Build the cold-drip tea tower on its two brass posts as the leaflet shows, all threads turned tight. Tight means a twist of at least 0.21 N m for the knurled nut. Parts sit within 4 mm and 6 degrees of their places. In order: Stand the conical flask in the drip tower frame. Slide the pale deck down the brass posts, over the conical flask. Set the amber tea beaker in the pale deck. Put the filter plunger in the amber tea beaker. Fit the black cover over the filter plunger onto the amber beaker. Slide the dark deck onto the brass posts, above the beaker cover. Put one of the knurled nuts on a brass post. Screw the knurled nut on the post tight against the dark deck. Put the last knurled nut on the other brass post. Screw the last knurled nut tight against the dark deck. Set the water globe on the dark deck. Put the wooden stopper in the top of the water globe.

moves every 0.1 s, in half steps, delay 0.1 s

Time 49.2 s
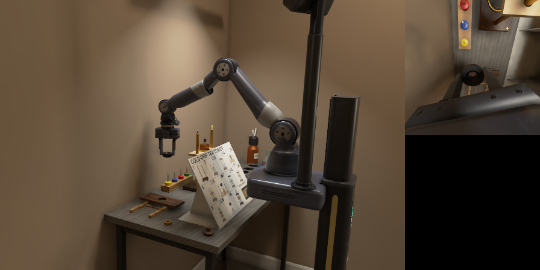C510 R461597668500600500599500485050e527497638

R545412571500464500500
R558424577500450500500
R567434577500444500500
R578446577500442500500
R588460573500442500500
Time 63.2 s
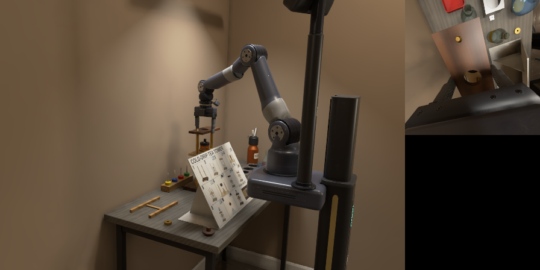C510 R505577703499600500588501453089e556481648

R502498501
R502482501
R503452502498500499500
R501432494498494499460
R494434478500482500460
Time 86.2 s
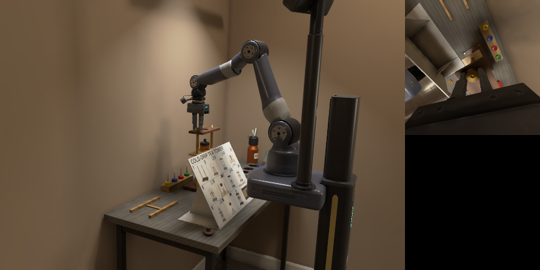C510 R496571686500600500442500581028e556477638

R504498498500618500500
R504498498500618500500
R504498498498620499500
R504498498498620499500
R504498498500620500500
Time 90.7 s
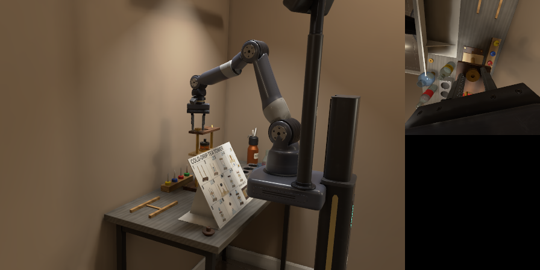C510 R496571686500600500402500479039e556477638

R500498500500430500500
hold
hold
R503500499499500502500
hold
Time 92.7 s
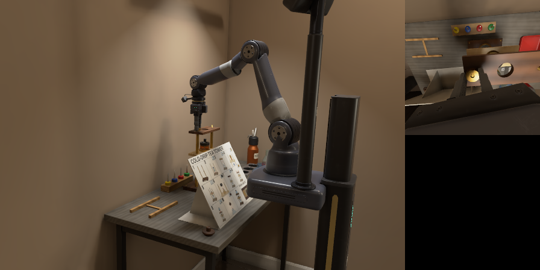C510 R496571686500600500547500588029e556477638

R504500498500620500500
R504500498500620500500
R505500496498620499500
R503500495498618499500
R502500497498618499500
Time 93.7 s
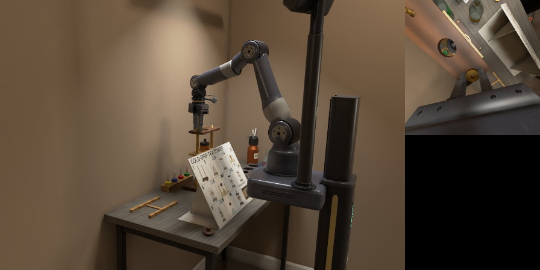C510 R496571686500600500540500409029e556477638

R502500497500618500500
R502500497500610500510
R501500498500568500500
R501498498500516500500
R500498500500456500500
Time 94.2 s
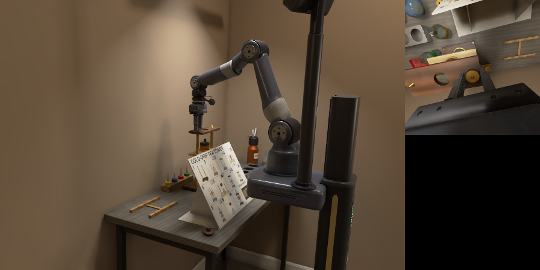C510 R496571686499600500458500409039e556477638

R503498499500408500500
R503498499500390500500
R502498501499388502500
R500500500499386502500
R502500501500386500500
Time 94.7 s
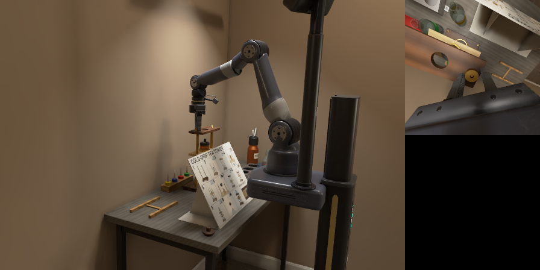C510 R496571686499600500542500409039e556477638

R503498499500386500500
R501498498500386500500
R501500498499388502500
R502500501499388502500
R502498501500386500500
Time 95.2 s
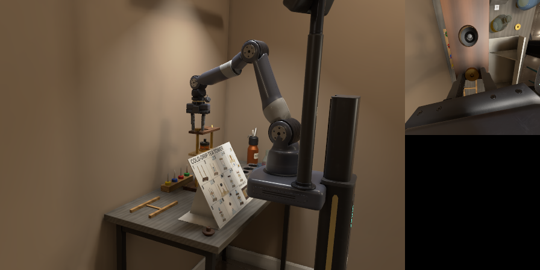C510 R496571686500600500600500493039e556477638

R502498501500386500500
R501500498499386502500
R503500499499388502500
R503498499500386500500
R502498501500388500500
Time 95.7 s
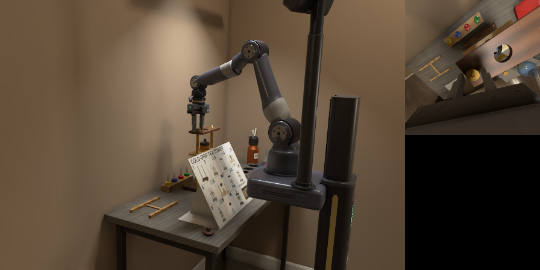C510 R496571686500600500554500584039e556477638

R500500500500388500500
R501500498499388502500
R503498499499386502500
R502498501500386500500
R502498501502388501500
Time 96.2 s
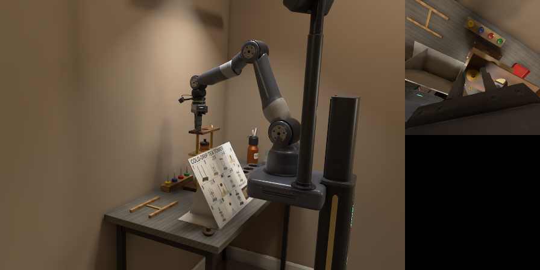C510 R496571686500600500453500588039e556477638

R501500498499386502500
R503500499499386502500
R502500501499386502500
R502498501500386500500
R501498498500394500500
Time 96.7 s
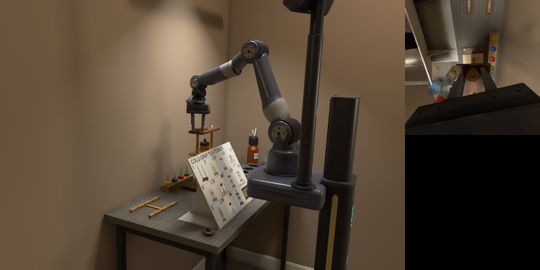C510 R496571686500600499400500501039e556477638

R501498498499436502500
R503500499499478502500
R502500501502496501500
hold
hold
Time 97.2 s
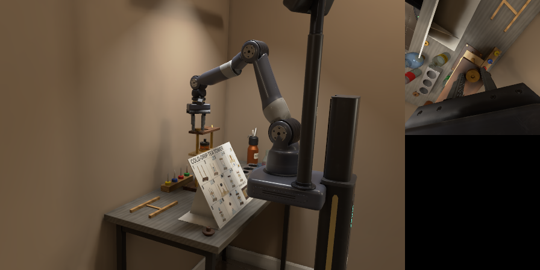C510 R496571686500600500407500462039e556477638

R503498499500516500483
R503498499500536500500
R503498499500566500500
R502500501500594500500
R503500499500604500500
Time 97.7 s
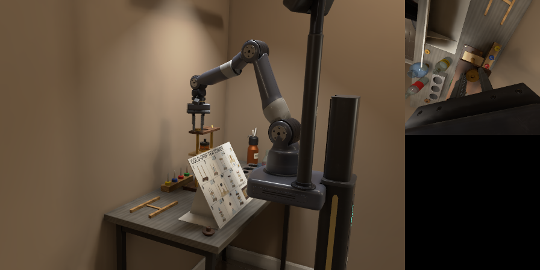C510 R496571686499600500400499498029e556477638

R503500499498608499491
R503500499499608497500
R504500500499608497500
R504498500501608498500
R505498498501608498500
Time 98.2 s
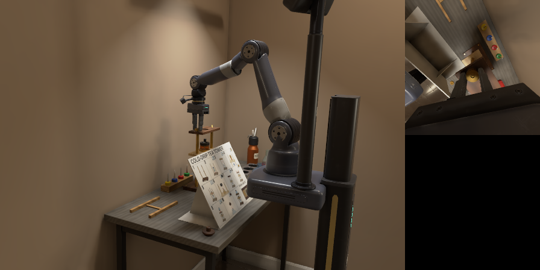C510 R496571686499600500445500583029e556477638

R505498498498608499500
R505498498498608499500
R505498498499608497500
R506498497499606497500
R505498496500608500500
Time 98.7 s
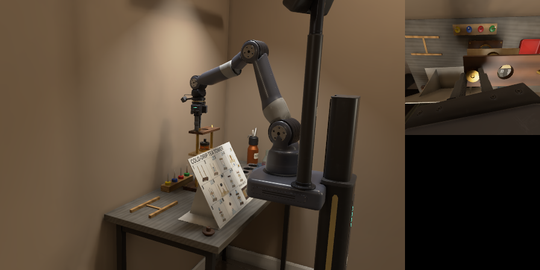C510 R496571686500600500541500591029e556477638

R505498496500608500500
R505498496498606499500
R505498496498606499500
R505498496498608499500
R502498497498608499500
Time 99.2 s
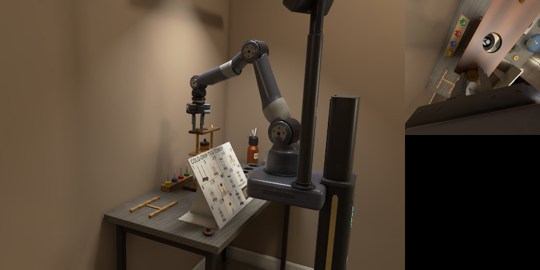C510 R496571686499600501599501514028e556477638

R502498497498608499500
R503498499500608500500
R503498499501606498500
R504498498501608498500
R504498498500608500500
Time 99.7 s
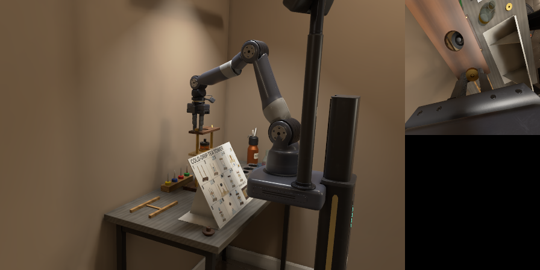C510 R496571686500600500565500424028e556477638

R503498499500476500500
R503498499500430500490
R501500498500464500490
hold
hold
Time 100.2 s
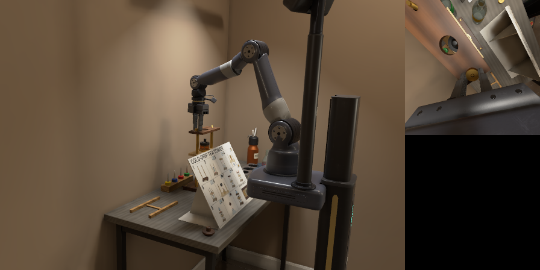C510 R496571686500600501566501425027e556477638

R503500499498510499490
R503500499498518499500
R503500499500524500500
R503500499500524500500
R503500499500516500500
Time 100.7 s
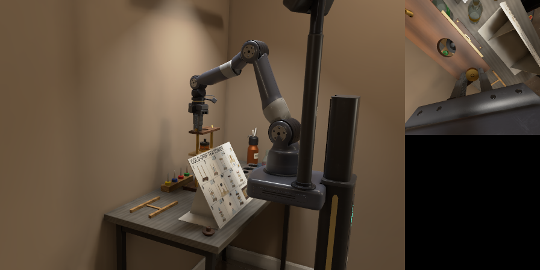C510 R496571686500600500555500417028e556477638

hold
hold
R501498498500502500513
hold
hold
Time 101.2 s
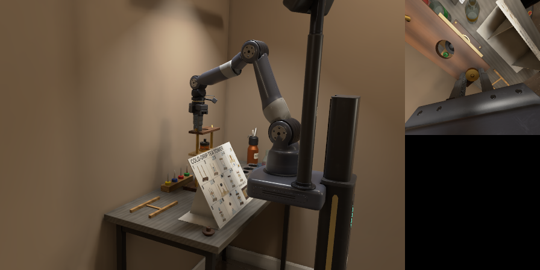C510 R496571686500600500553500415039e556477638

R502500501
R502496501
R502474501
R506454501500498500506
R528454504498494499500
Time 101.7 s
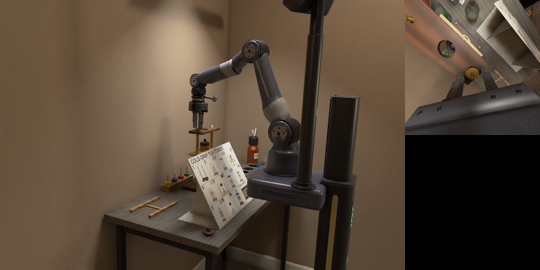C510 R496566686500600500553500415044e558476637

R553466507500490500500
R586488507500486500500
R612510506500482500500
R621530502500480500500
R622544496500478500500
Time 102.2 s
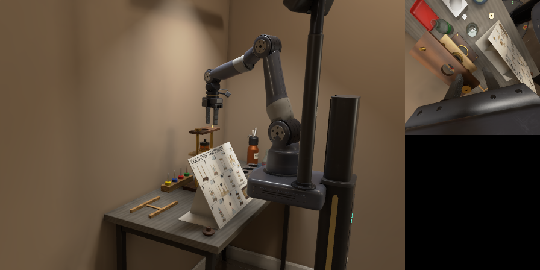C510 R520566688500600500565500424047e571471631

R617554493500478500500
R610564489500480500500
R605574486498480499500
R597584484498478499500
R588592483501478498500
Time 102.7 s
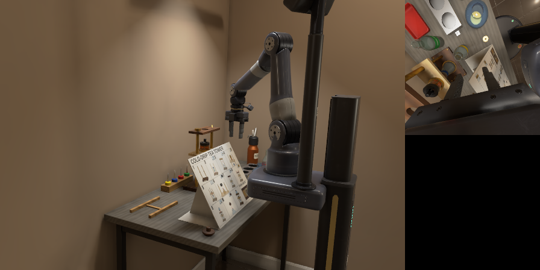C510 R549585685499600499579500438047e579470630

R576598483501480498500
R565608482500480500500
R556614483500480500500
R545618486501478498500
R531620490501478498500
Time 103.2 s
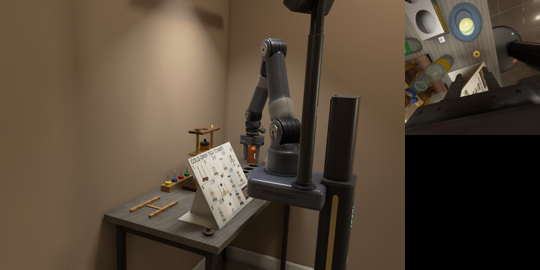C510 R566615680500600499589500455047e576477652

R520618493502480501500
R512608495502484501500
R506586497500488500500
R503560499500492500500
R500532500
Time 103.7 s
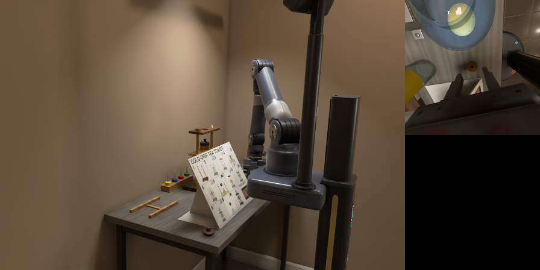C510 R569641679500600499595500468047e570498678

hold
hold
hold
hold
hold
R503516499503500499500
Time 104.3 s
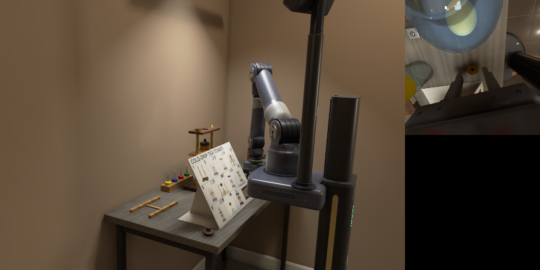C510 R569642679500600499595500468047e570499679

R502534501
R500536500
R500526500
R501514498
hold
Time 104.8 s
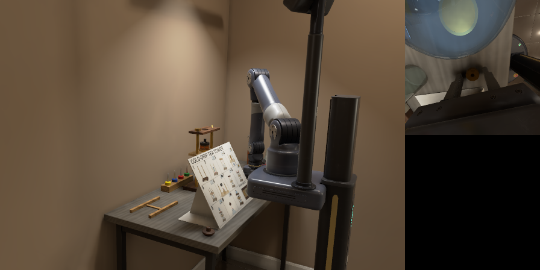C510 R569650679500600500595500468047e568507684

hold
hold
R500498500500498500471
hold
R500500500500500500500
hold
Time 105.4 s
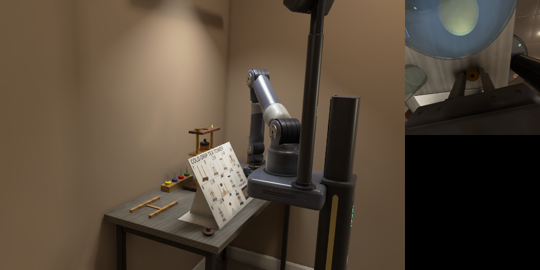C510 R569649679500600500595500469029e568507684

hold
hold
R501484498500496500500
R502456497500490500500
R502426497500474500500
R501406498499448502500
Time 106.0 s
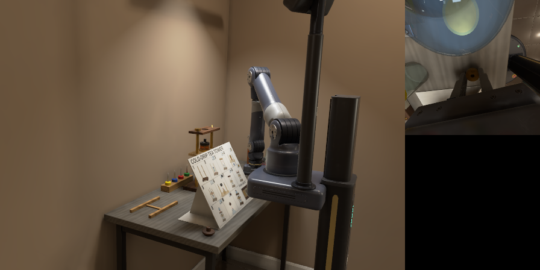C510 R570643679500600500597500474029e570498677

R497392501497426501500
R496380502500414500500
R493376505500410500500
R490374506499410502500
R488376509499412502500
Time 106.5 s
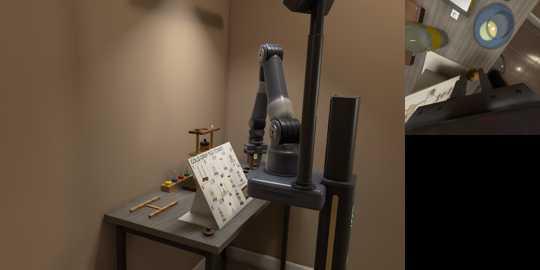C510 R568612680500600500589500545029e579474645

R484376512500410500500
R480376514500408500500
R474378517498410499500
R469382522498412499500
R462382527499408502500
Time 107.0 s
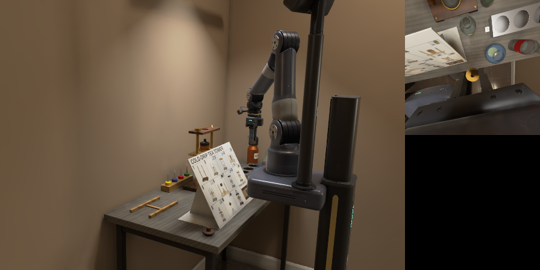C510 R563578683500600500526500597029e586468619

R453386533499408502500
R446394538499410502500
R436404549500410500500
R424418556500410500500
R413438563499412502500
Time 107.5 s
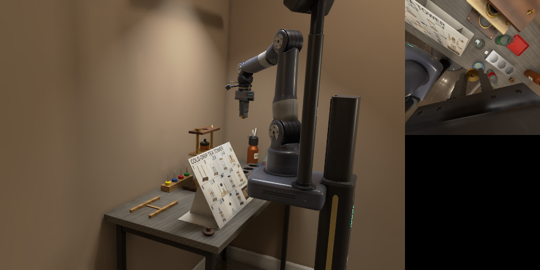C510 R549549692500600500444501583029e584468622

R402462571499412502500
R400490574501410503500
R403520574501410503500
R414550566501412503500
R431574553501416503500
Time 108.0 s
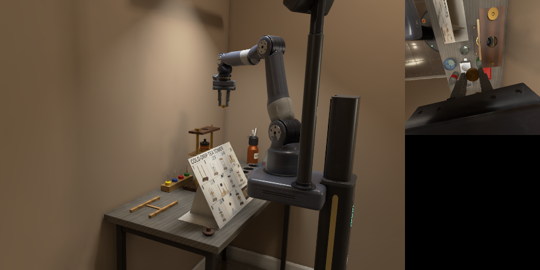C510 R524545711500600499401500514029e568476644

R455580534501432503500
R481570517502454501500
R497546505502474501500
R500520500
hold
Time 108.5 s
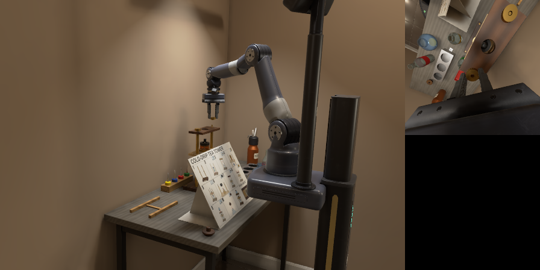C510 R516562717500600499405500468029e562480651

hold
hold
R501508507
R498518515
R497522514
R499520506
